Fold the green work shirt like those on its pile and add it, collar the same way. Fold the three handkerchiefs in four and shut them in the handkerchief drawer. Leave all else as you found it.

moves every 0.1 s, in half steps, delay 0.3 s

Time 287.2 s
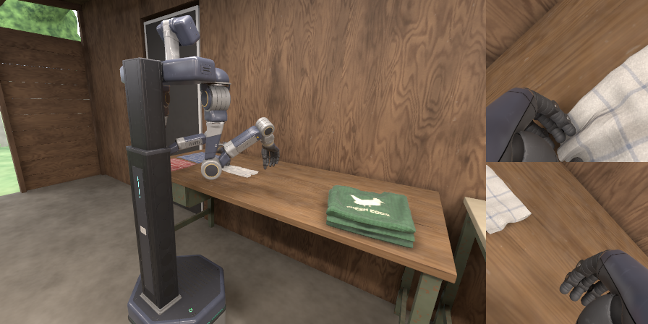C515 R534581531500600500539500592040t515519624i521574625m504574625r487575622l472577610e468575497 L474607617500600501438501421022t515470624i521433625m504433625r488437621l472434610e386575568

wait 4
Lt500497500i500502500m500501500l500501500
Li500503500
Lt500496500r500501500
Lt500496499i500503500m500502500r500502500l500501500
Ll500502500
Li500503499m500502500r500502500
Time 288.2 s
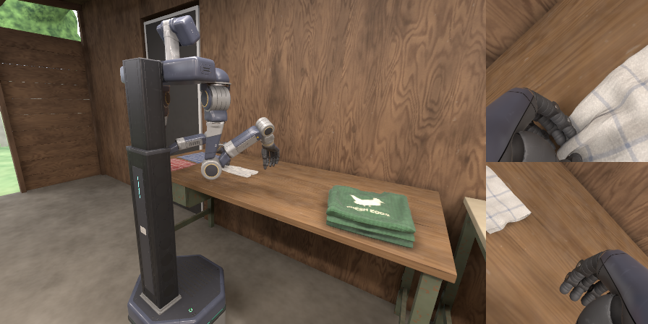C515 R534581531500600500539500592040t515519624i521574625m504574625r487575622l472577610e468575497 L474608617500600501438501421016t515466623i521436625m505435625r488438621l472437610e386575568

Lt500498500
hold
Li500502500
Lt500498499m500501500r500501500l500501500
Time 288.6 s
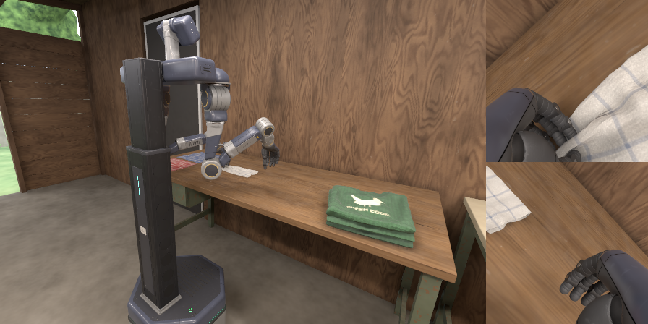C515 R534581531500600500539500592040t515519624i521574625m504574625r487575622l472577610e468575497 L474608617500600501438501421011t515463623i521438624m505437624r488441621l472439610e386575568

Li500503500
Lm500502500
Lt500498500
Ll500501500
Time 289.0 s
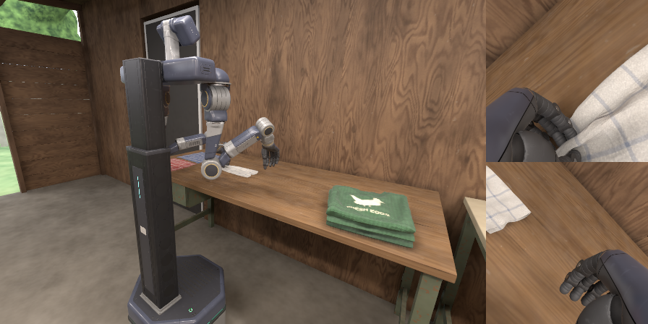C515 R534581531500600500539500592040t515519624i521574625m504574625r487575622l472577610e468575497 L474608617500600501438501421009t515463622i521439624m505438624r488442621l472439610e386575568

Lr500501500
Lt500498500i500502500l500501500
Lm500501500r500501500
Li500503499r500501500l500501500
Lt500498499m500502500r500502500
Ll500501500
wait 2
Lt500498500
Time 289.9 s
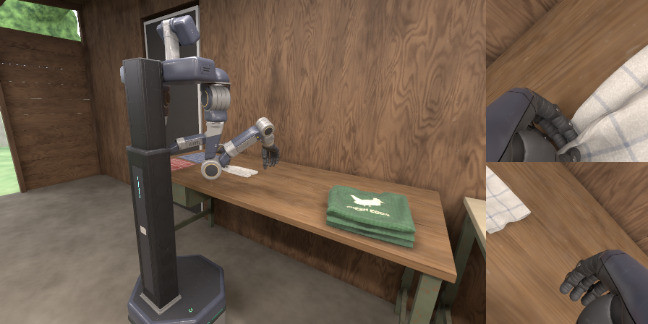C515 R534581531500600500539500592040t515519624i521574625m504574625r487575622l472577610e468575497 L474608617500600501438501421005t515461623i521442624m505441624r488445621l472442610e386575568

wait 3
L498498498t500496499i500503500m500501500l501501500
L498490498t501495499
L500484498t501495498i499504499m500502499
L500480496t500496499i499504499r500501500l500501500
L500478496t500496499m500502500
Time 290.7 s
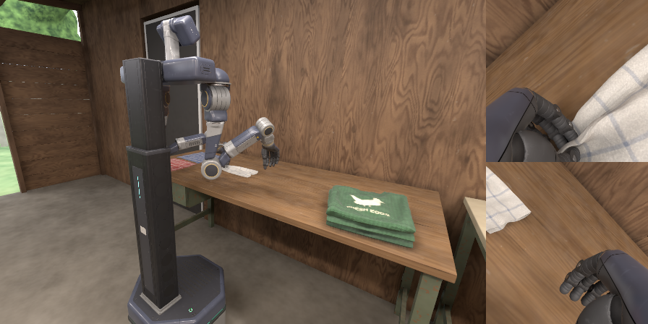C515 R534581531500600500539500592040t515519624i521574625m504574625r487575622l472577610e468575497 L474606617500600500438500421001t516458622i521442625m505441624r488445621l473443610e386575569

L502474496r500501500
L504470496i500504499r500501500l500501500
L504468494i500505499m500502500r500501500
L506464494t501495498r500501500l500501500
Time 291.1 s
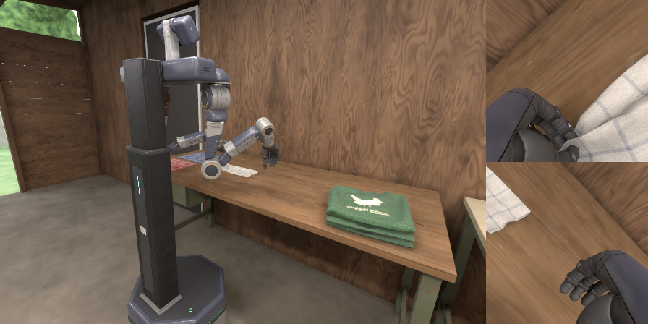C515 R534581531500600500539500592040t515519624i521574625m504574625r487575622l472577610e468575497 L474602617500600501438500421000t515458622i520443625m505443624r488445621l473443610e387574572

L506460492r500501500l500501500
L508458490t501494498i500505498r500501500l500502500
L508456490r500501500e514488545
L510456490
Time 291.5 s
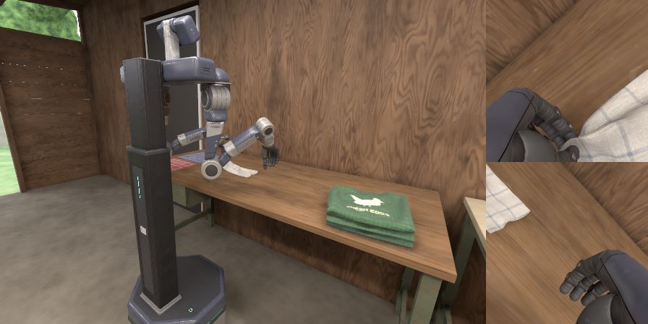C515 R534581531500600500539500592040t515519624i521574625m504574625r487575622l472577610e468575497 L476593615500600500438500421000t515458622i521443625m505444625r488447621l472445610e388573578

L512456490m500502499
L512456488
L513456486
L515458487
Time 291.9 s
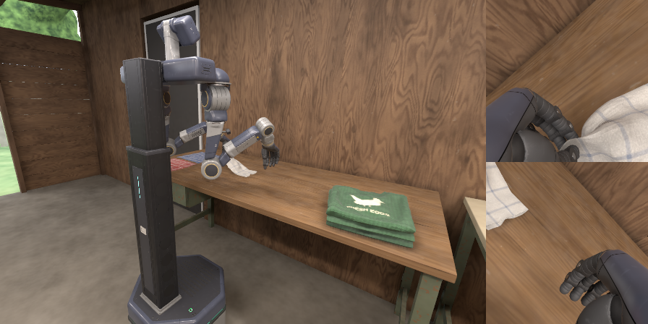C515 R534581531500600500539500592040t515519624i521574625m504574625r487575622l472577610e467575497 L478585613500600500438500421000t516458622i521443625m505444625r488448621l472446610e393570587

L515460487
L515460487
L514462489
L508478492
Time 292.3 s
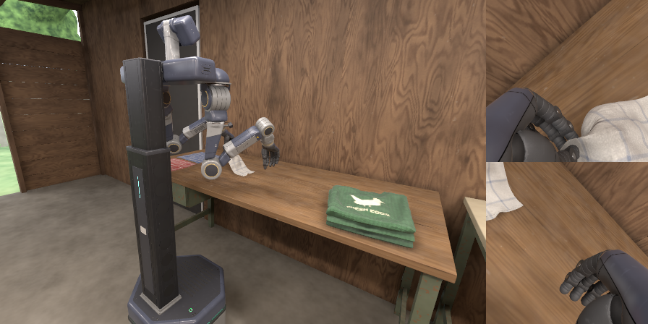C515 R534581531500600500539500592040t515519624i521574625m504574625r487575622l472577610e467575497 L482576611500600500438500421000t516458622i521443625m505444624r488448621l472446610e399567594

L500492496
hold
hold
hold
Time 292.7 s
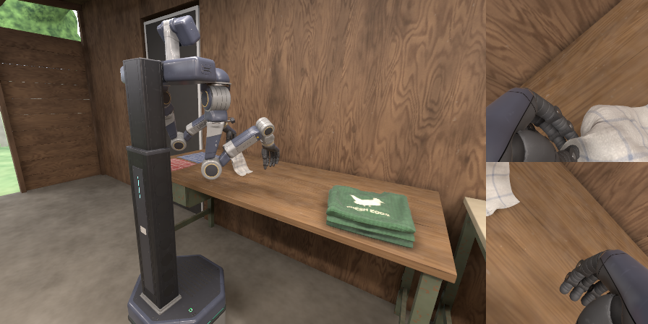C515 R534581531500600500539500592040t515519624i521574625m504574625r487575622l472577610e467575497 L484571609500600500438500421000t516458622i521443625m505444624r488448621l472446610e404564598

hold
L498480500
L496460500
L496454500e519478527
L494454502e519476527
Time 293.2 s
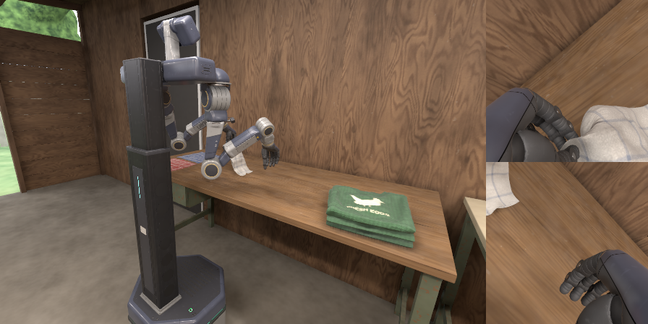C515 R534581531500600500539500592040t515519624i521574625m504574625r487575622l472577610e467575497 L484569609500600500439500421000t516458622i521443625m505444624r488448621l472446610e405564599

L492454504e519478525
L492456504
L490456506
L488458508
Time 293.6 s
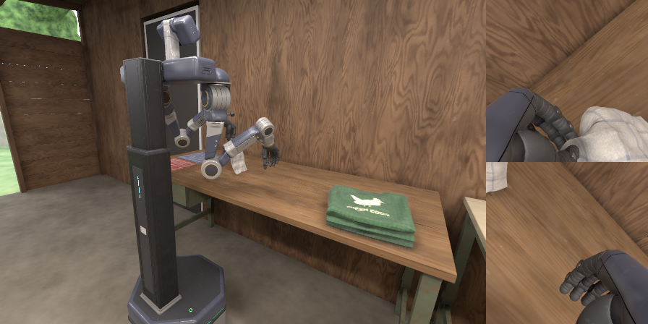C515 R534581531500600500539500592040t515519624i521574625m504574625r487575622l472577610e467575497 L483558610500600500438500421000t516458622i521443625m505444624r488448621l472446610e409559604

L488460508
L488464506e505468534
L496482500e499474528
L504502494e500494508
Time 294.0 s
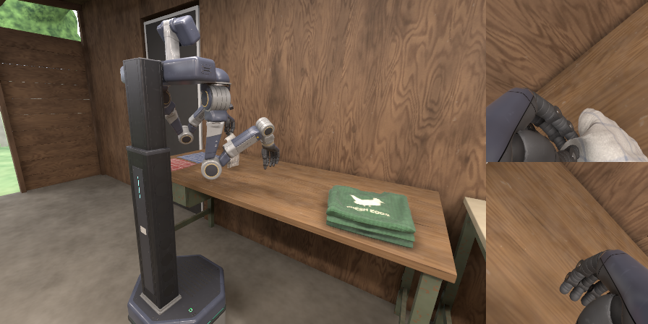C515 R534581531500600500539500592040t515519624i521574625m504574625r487575622l472577610e467575497 L481550611500600500438500421000t516458622i521443625m505444624r488448621l472446610e413554608

L510512488
L512514488
L512512488
L512512488
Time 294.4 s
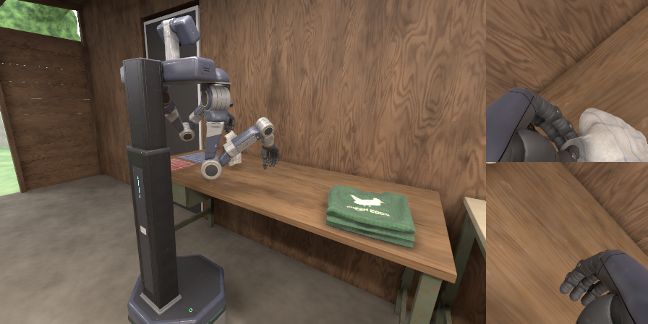C515 R534581531500600500539500592040t515519624i521574625m504574625r487575622l472577610e468575497 L482549611500600500438500421000t516458622i521443625m505444624r488448621l472446610e413551611

L512514488
L513516486
L513516486
L515514487500500498500
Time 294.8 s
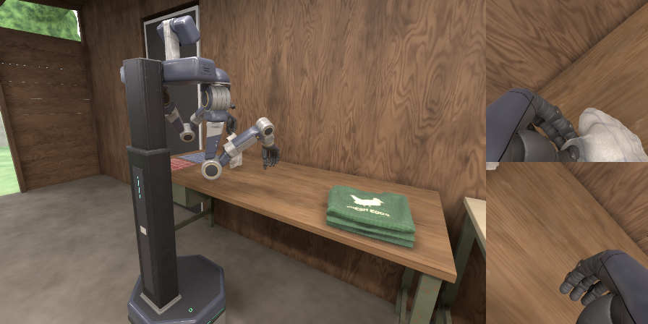C515 R534581531500600500539500592040t515519624i521574625m504574625r487575622l472577610e468575497 L485552608500600500438500421000t516458622i521443625m505444624r488448621l472446610e414552609

L517516485
L517518485
L519518483
L519520483
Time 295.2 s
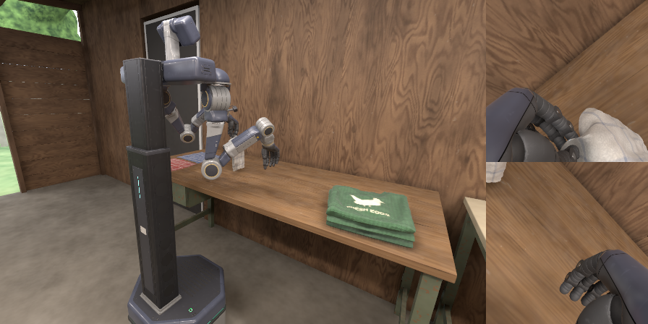C515 R534581531500600500539500592040t515519624i521574625m504574625r487575622l472577610e468575497 L489556605500600500438500421000t516458622i521443625m505444624r488448621l472446610e416554607

L519520483
L521520481
L521522481
L521524481
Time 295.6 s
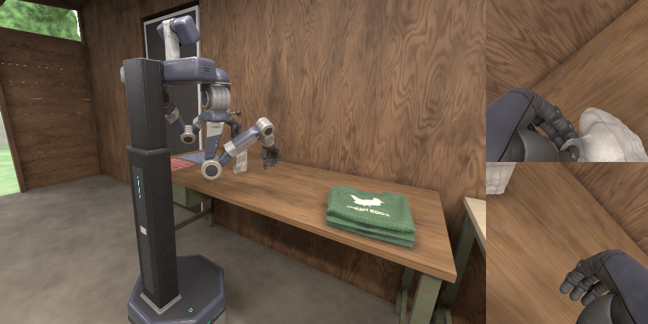C515 R534581531500600500539500592040t515519624i521574625m504574625r487575622l472577610e468575497 L494561601500600500438500421000t516458622i521443625m505444624r488448621l472446610e417555605

L523522481
L523524481e512496494
L523524481
L521524479
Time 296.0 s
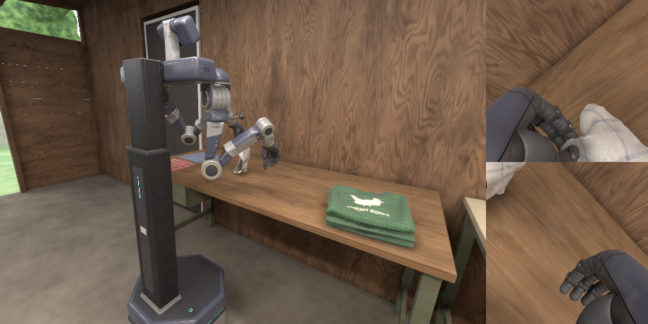C515 R534581531500600500539500592040t515519624i521574625m504574625r487575622l472577610e468575497 L499566598500600500438500421000t516458622i521443625m505444624r488448621l472446610e420555602

L521524479
L523524481
L523524481
L521524481
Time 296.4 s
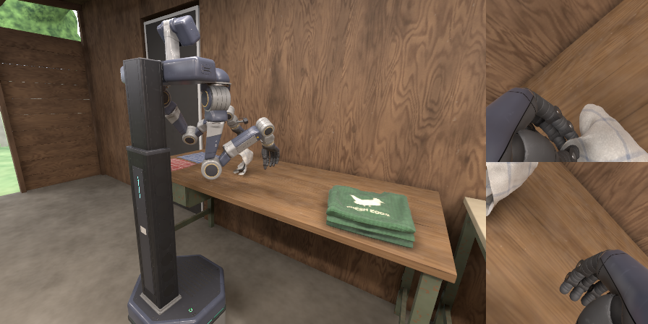C515 R534581531500600500539500592040t515519624i521574625m504574625r487575622l472577610e467575497 L504571593500600500438500421000t516458622i521443625m505444624r488448621l472446610e423555600

L521524481
L519524483
L519524483
L519524483
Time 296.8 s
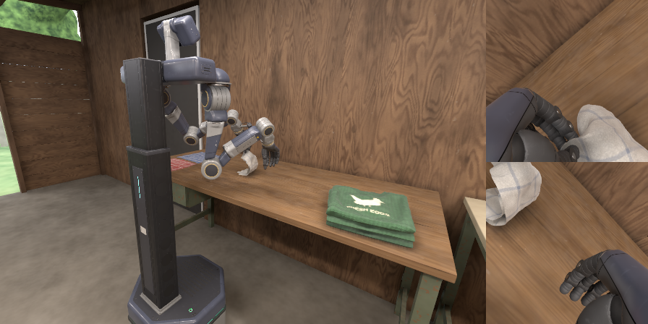C515 R534581531500600500539500592040t515519624i521574625m504574625r487575622l472577610e467575497 L509577589500600500438500421000t516458622i521443625m505444624r488448621l472446610e426555598

L521522483
L519520485
L510512490
L500504496
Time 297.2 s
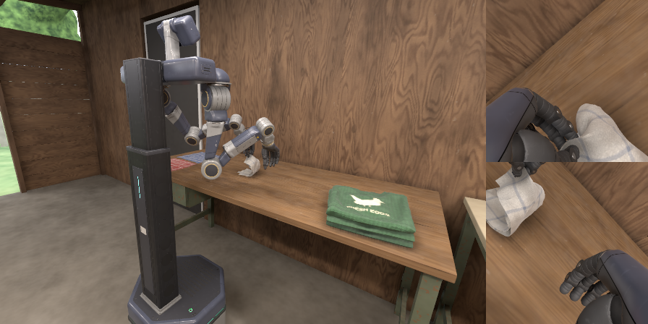C515 R534581531500600500539500592040t515519624i521574625m504574625r487575622l472577610e467575497 L515583585500600500438500421000t516458622i521443625m505444624r488448621l472446610e428555595

hold
hold
hold
hold
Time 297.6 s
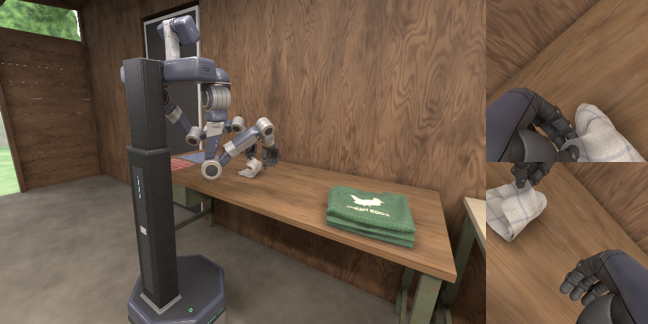C515 R534581531500600500539500592040t515519624i521574625m504574625r487575622l472577610e467575497 L516585584500600500438500421000t516458622i521443625m505444624r488448621l472446610e429555594

hold
L496498502
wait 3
L492506508
L487514516
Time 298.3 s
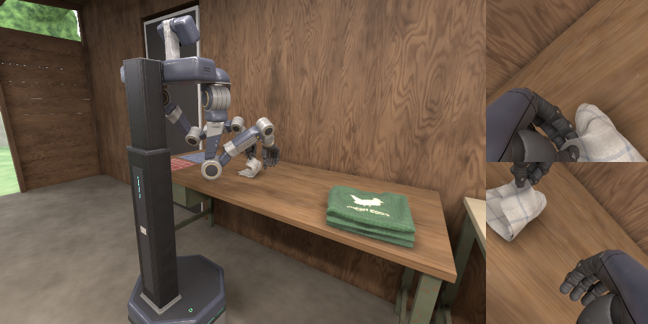C515 R534581531500600500539500592040t515519624i521574625m504574625r487575622l472577610e467575497 L515585585500600500438500421000t516458622i521443625m505444624r488448621l472446610e429555594

L485516517
L483516517e482506509
L485518517
L485518517
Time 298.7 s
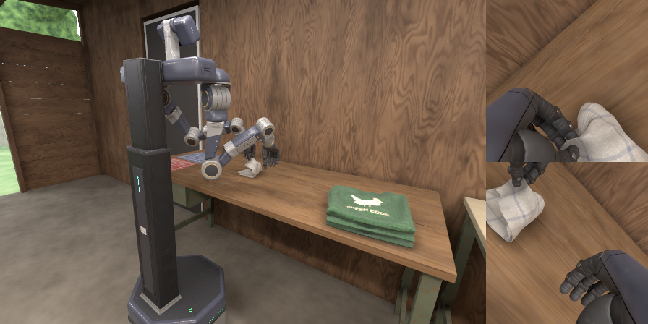C515 R534581531500600500539500592040t515519624i521574625m504574625r487575622l472577610e467575497 L513588588500600500438500421000t516458622i521443625m505444624r488448621l472446610e426557595

L485520515
L487522514
L487522514
L487520514
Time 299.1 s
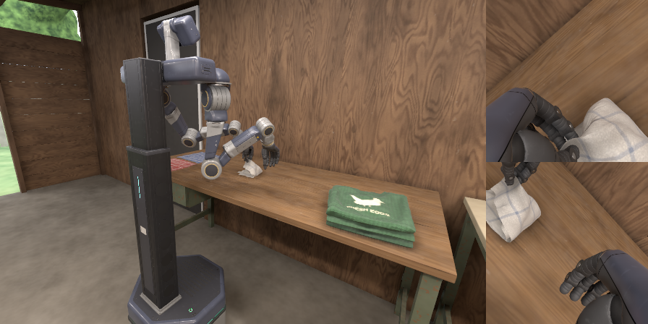C515 R534581531500600500539500592040t515519624i521574625m504574625r487575622l472577610e467575497 L511592591501600500438500421000t516458622i521443625m505444624r488448621l472446610e421559596

L490520512
L492522510
L490522508
L492520508
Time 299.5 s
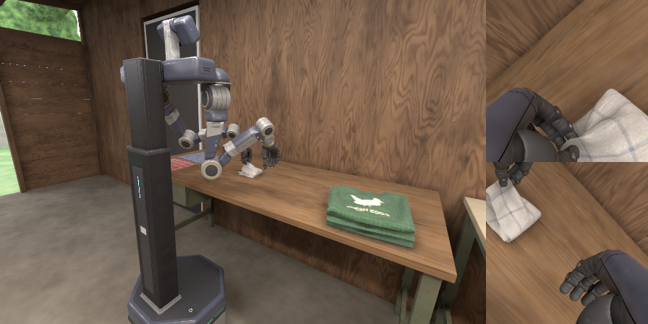C515 R534581531500600500539500592040t515519624i521574625m504574625r487575622l472577610e467575497 L509596594500600500438500421000t516458622i521443625m505444624r488448621l472446610e418561596

L492520506
L492520504
L494520504
L494518504
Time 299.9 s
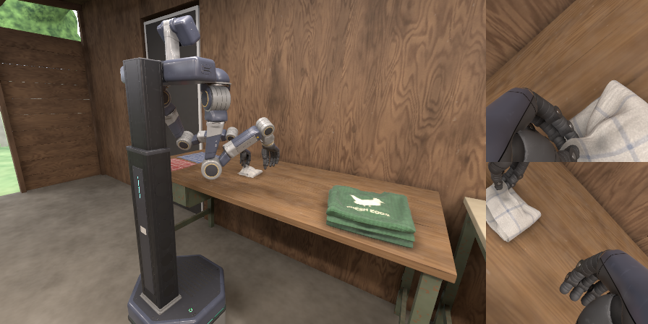C515 R534581531500600500539500592040t515519624i521574625m504574625r487575622l472577610e467575497 L507602596500600500438500421000t516458622i521443625m505444624r488448621l472446610e415563595

L496510502
hold
L498500500
hold
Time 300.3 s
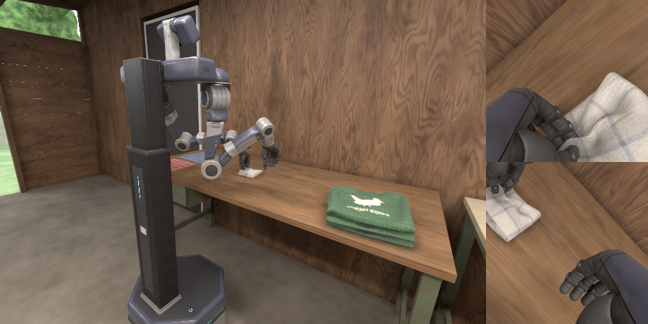C515 R534581531500600500539500592040t515519624i521574625m504574625r487575622l472577610e467575497 L507605597500600500438500421000t516458622i521443625m505444624r488448621l472446610e413564594

L498500500
L498508500
L498514500
L500510500t500498499i500504499m499500500r500498500l500498500
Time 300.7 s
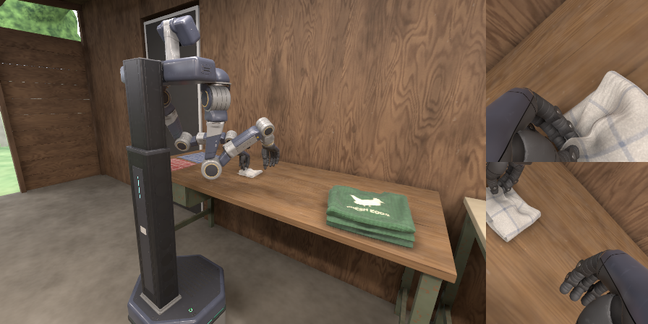C515 R534581531500600500539500592040t515519624i521574625m504574625r487575622l472577610e467575497 L507605597500600500438500421000t516458622i521443625m505444624r488448621l472446610e413564594

Lt500504501i499500500m499498500r500495500l500494500
Lt500508502i500498500m500496501r500493500l499492500
Lt500511502i500495500m500495501r500492500l500494499
Lt500511502i500494501l500495500
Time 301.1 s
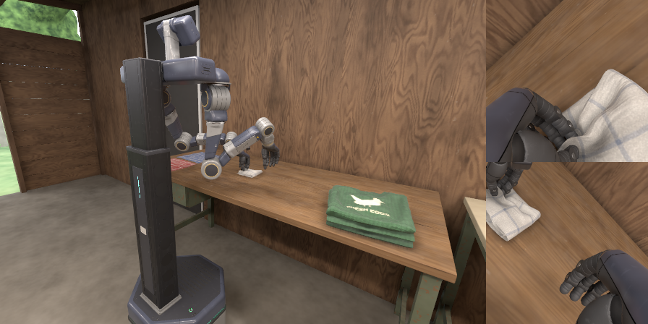C515 R534581531500600500539500592040t515519624i521574625m504574625r487575622l472577610e467575497 L507607597501600500438501421001t515459622i521443625m504443625r488444621l472442610e413564593

Lt500509502i500495501
Lt500508501i500496500m500498500
Lt500509501i500494500m500497500r500497500l500497500
Lm500497500
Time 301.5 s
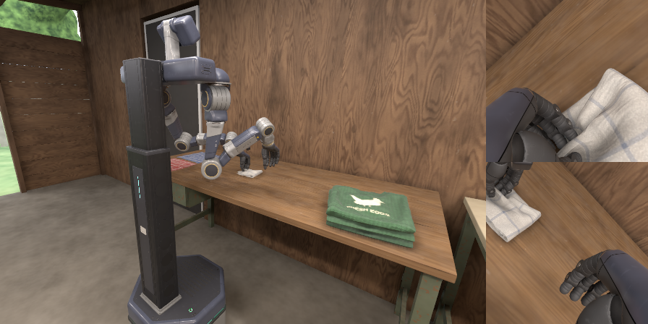C515 R534581531500600500539500592040t515519624i521574625m504574625r487575622l472577610e467575497 L507607597501600500438501421014t515467624i521439625m504439625r488438621l472437609e413564594

L498502500t501509500i500496500m500496500r500496500l500495500
Lt501508500i500499500
Lt501509500i500498500m500495500r500496500l500495500
hold
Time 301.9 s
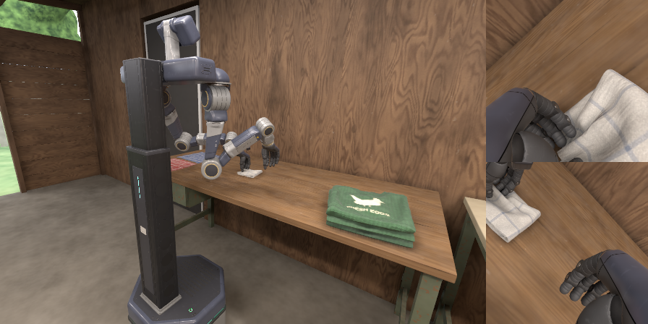C515 R534581531500600500539500592040t515519624i521574625m504574625r487575622l472577610e467575497 L507607597501600500438500421024t515473624i521433625m504436625r488435621l472433609e413564594

L498502500t500508500i500496500m500496500r500496500l500496500
Lt500506501m500497500
Lt500507501i500496500m500496500r500495500l500496500
hold
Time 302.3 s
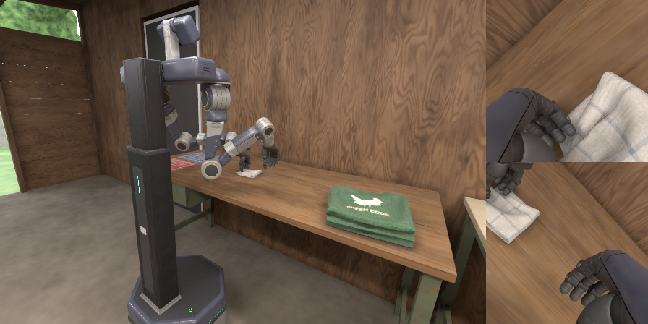C515 R534581531500600500539500592040t515519624i521574625m504574625r487575622l472577610e467575497 L507607597500600500438500421036t515481624i521430625m504430625r488430621l472427610e413564594

L498502500t500507500i500496500m500494500r500496500l500496500
Lm500494500r500497500
Lt500507500i500495500m500492500r500496500l500496500
Lm500492501
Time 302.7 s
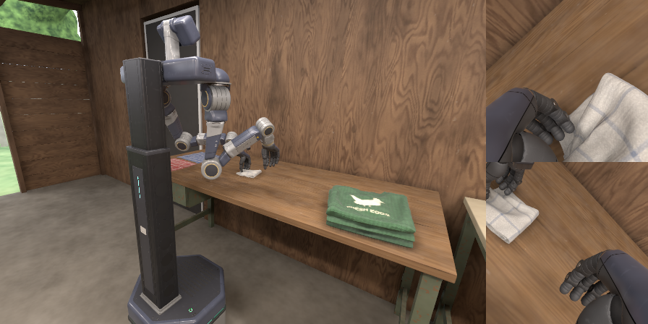C515 R534581531500600500539500592040t515519624i521574625m504574625r487575622l472577610e467575497 L507607597500600500438500421044t515485624i521426625m504427625r488425621l472423610e413564594

Lt501506500i500495500m500491501r500496500l500495500
L498500502i500497500m500492500
Lt501505499i500496500m501491500r500495500l501496500
Lt500503500r500497500
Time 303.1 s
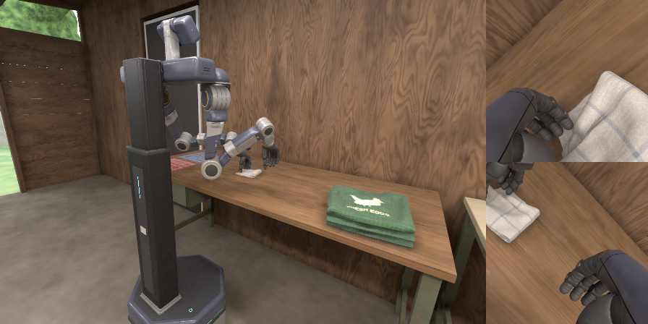C515 R534581531500600500539500592040t515519624i521574625m504574625r487575622l472577610e467575497 L507607597500600500438500421055t515490624i521421625m504420625r488421621l472419610e413564594

L500500500t500504500i500496500m500494500r500496500l500496500
Lr500497500
Lt500501500m499500500
Lt500499500i500501500m500500501r500502500l500502500
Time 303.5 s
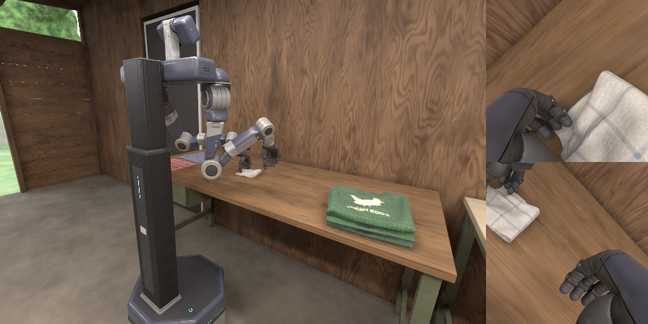C515 R534581531500600500539500592040t515519624i521574625m504574625r487575622l472577610e467575497 L507607598500600500438500421065t515494624i521417625m505411625r487416621l473414610e413564594

L498498500t500493500i500504500m500502500r500504500l500505500
L498490500t500488500i500506500m500503500
L498478500t500486500i500506500m500504500r500503500
L498466500t500491500i500505500m500504500r500504500l500503500e508490512
L498456500t500507500i500494500m500502500r500496500l500496500
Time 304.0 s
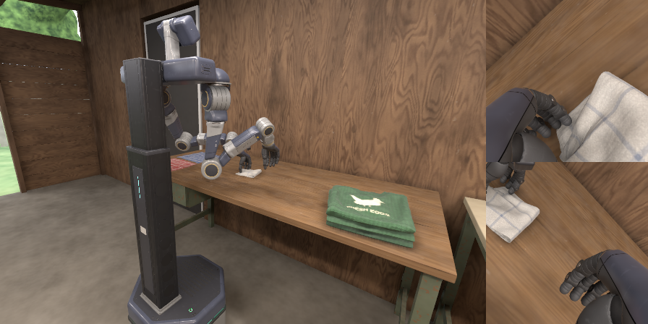C515 R534581531500600500539500592040t515519624i521574625m504574625r487575622l472577610e467575497 L507607598500600500438500421059t515489624i521419625m504412625r487418621l472417610e414563594

L498444500i500492500l501497500
L498440498l501496500
L498460498r500498500l500498500
hold
